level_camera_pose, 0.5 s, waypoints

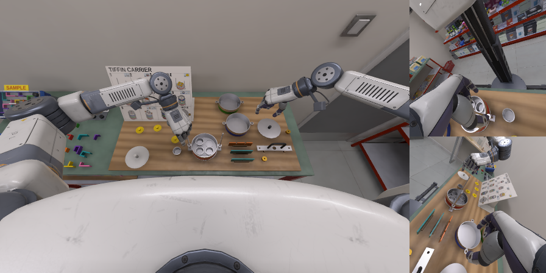R 268 484 360, -1 100 0, -98 -1 21, 38, tips 15 10 124, 15 84 126, 6 43 74, -10 40 66, -21 39 60. L -110 518 259, -5 100 -6, -58 2 82, 38, tips 15 -10 124, 15 -83 126, 6 -44 74, -10 -40 66, -21 -39 60. Base. Head 0 63. Camera 718, 0 89 45, 100 0 0
R567621340499600500402499521038t500500500i500500500m500500500r500500500l500500500 L473629315495600494442502582038t500500500i500500500m500500500r500500500l500500500 B500500500 E500500

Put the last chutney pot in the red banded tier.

L463657315500600499450501586038l501500500
